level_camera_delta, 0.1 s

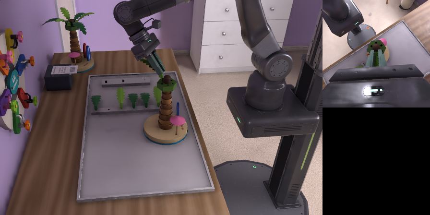R 8 571 1049, 53 82 -22, -38 0 -92, 11. Base. Camera 838, 1 57 82, 100 -2 0

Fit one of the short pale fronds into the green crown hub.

R500507500500500500490 B500500500
